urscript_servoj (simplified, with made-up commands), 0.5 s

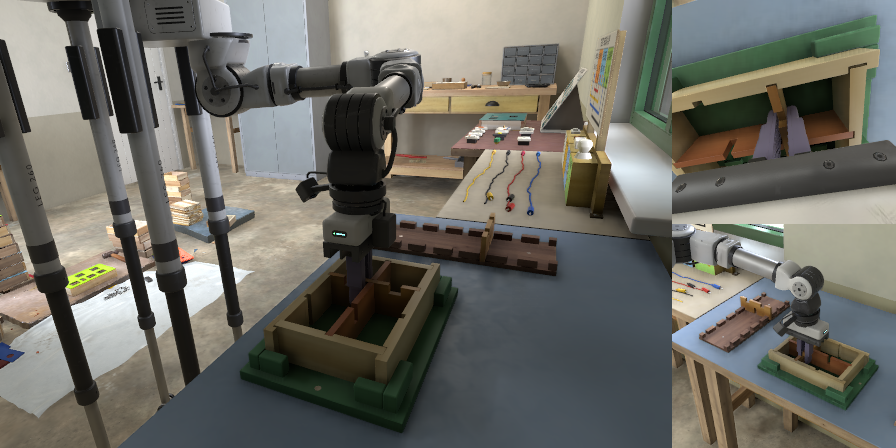R joints 7 93 97 101 88 83 95, 516 -430 37, 0 0 -100, 39 92 0, 10. Torso joints 586. Base. Camera 520 -923 320, -6 94 -35, 100 5 -4
servoj([0.1235, 1.6205, 1.6843, 1.7643, 1.5443, 1.4505, 1.6555])
rq_move(233)
set_torso([0.586])
set_base([0.000, 0.000, 0.0000])

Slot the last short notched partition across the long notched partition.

servoj([0.1230, 1.6195, 1.6860, 1.7655, 1.5467, 1.4483, 1.6548])
rq_move(180)
set_base([0.000, 0.000, 0.0001])
